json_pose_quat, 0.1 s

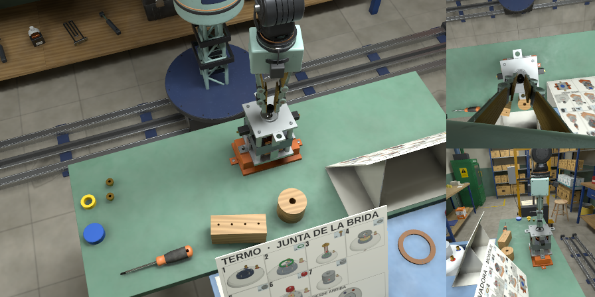R 805 -48 251, 0 0 -100, 26 97 0, 21. Base. Camera 1534 -377 1286, -52 14 -85, 30 95 -3
{"arm": {"position": [0.805, -0.048, 0.251], "rotation": [0.001, 0.129, 0.992, -0.001], "gripper": 0.021}, "base": [0.000, 0.000, 0.000]}

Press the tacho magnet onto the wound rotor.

{"arm": {"position": [0.805, -0.048, 0.245], "gripper": 0.013}}
